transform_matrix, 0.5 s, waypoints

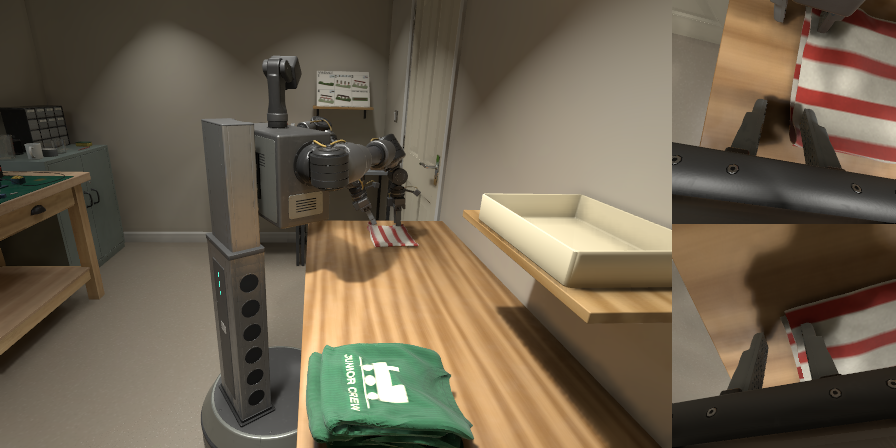R 628 11 23, 5 -6 -100, -54 -84 2, 36. L 536 69 30, 40 -27 -87, -54 -84 1, 36. Base. Camera -496 -1074 566, 55 76 -34, 81 -58 2
right matrix: 0.841 -0.538 0.049 0.628 -0.536 -0.842 -0.056 0.011 0.072 0.021 -0.997 0.023; gripper: 0.036
left matrix: 0.738 -0.541 0.404 0.536 -0.467 -0.841 -0.274 0.069 0.488 0.014 -0.873 0.030; gripper: 0.036
base: 0.000 0.000 0.000

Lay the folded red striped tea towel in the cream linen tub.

right matrix: 0.838 -0.539 0.086 0.636 -0.541 -0.841 0.001 0.025 0.072 -0.048 -0.996 0.023
left matrix: 0.719 -0.541 0.436 0.544 -0.495 -0.839 -0.225 0.084 0.487 -0.054 -0.871 0.030
